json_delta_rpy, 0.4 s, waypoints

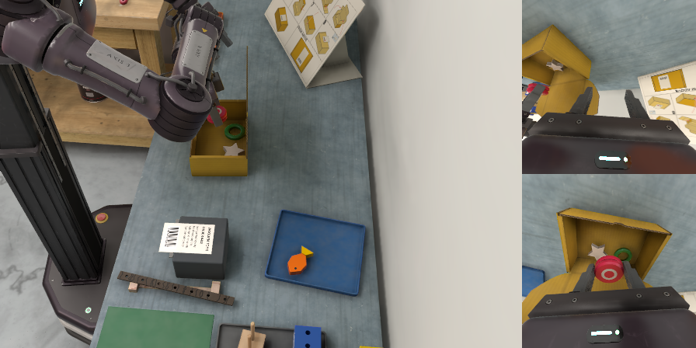R 383 -4 131, 24 4 -97, -19 98 -1, 51. L 408 232 158, 60 -40 -70, 56 83 0, 60. Base. Camera 405 -955 1020, 7 64 -77, 100 -8 2

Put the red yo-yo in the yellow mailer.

{"right": {"position": {"x": -11.5, "y": 61.1, "z": -53.8}, "rotation": {"roll": 0.2, "pitch": 0.2, "yaw": 3.7}, "grip": 0.37}, "left": {"position": {"x": -0.2, "y": -0.1, "z": -0.1}}, "base": {"forward": -0.1, "left": 0.0, "turn_left": 0.0}}
